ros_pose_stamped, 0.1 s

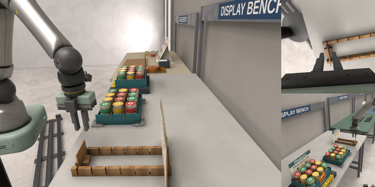R 375 -260 128, 1 2 -100, 94 -35 0, 22. Base. Camera 467 -835 449, 18 91 -36, 98 -21 -5
pose: {position: {x: 0.3753, y: -0.2595, z: 0.1276}, orientation: {x: -0.820, y: -0.572, z: -0.008, w: 0.007}}
gripper: {position: 0.0216}
base: {forward: 0.0000, left: 0.0000, turn_left: 0.000}

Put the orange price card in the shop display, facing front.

pose: {position: {x: 0.3663, y: -0.2861, z: 0.1236}, orientation: {x: -0.797, y: -0.604, z: -0.002, w: 0.001}}
